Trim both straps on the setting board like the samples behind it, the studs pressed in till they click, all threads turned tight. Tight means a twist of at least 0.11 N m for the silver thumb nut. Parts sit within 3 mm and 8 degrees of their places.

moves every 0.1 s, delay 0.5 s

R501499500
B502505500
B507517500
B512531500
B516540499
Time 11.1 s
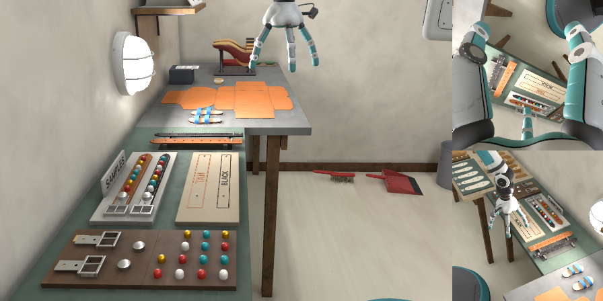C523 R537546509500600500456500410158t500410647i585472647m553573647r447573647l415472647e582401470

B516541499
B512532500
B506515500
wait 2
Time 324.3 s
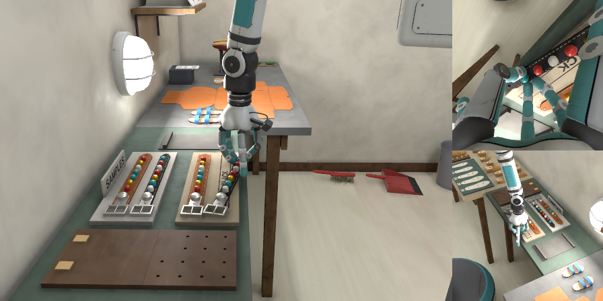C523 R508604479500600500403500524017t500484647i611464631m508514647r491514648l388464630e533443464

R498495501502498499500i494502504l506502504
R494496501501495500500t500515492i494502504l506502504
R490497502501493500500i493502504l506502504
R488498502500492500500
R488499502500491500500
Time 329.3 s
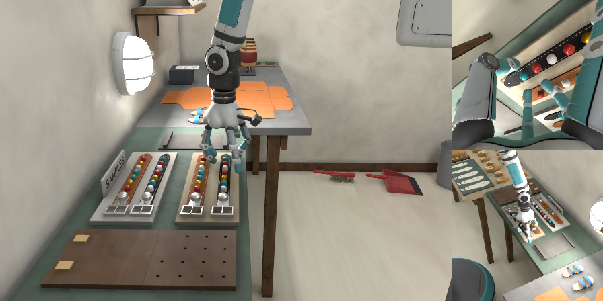C523 R498602480500600500400500502050t500467647i612464630m519527646r480527646l388464629e531444461

R504477478
R505479473
R506479465
R506477460
R506477461
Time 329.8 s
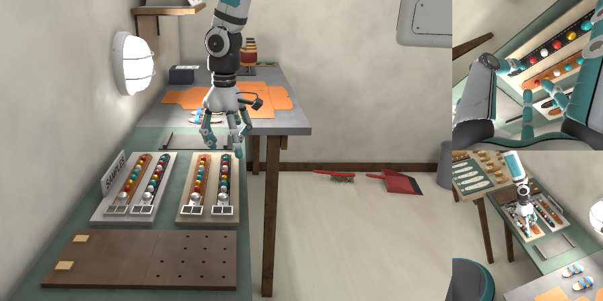C523 R498590477500600500400500502050t500467647i612464630m519527646r480527646l388464629e535434458

R506481467
R504489481
hold
R501499501
hold
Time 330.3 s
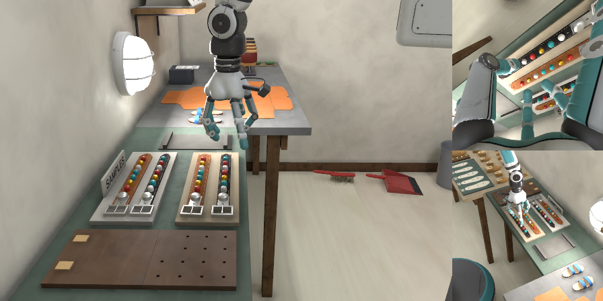C523 R501578461500600501400500502050t500467647i612464630m519527646r480527646l388464629e537421447

hold
hold
hold
hold
hold
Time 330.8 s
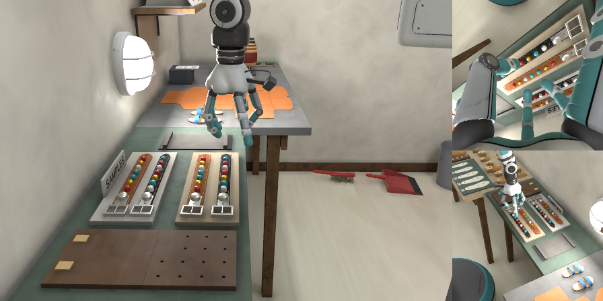C523 R502573452500600500400500502050t500467647i612464630m519527646r480527646l388464629e539416441

hold
hold
hold
hold
hold
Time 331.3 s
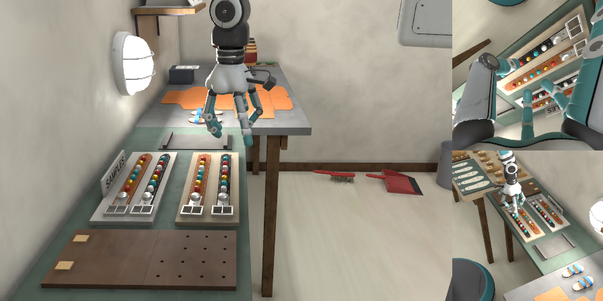C523 R502573452500600500400500502050t500467647i612464630m519527646r480527646l388464629e539416441

hold
hold
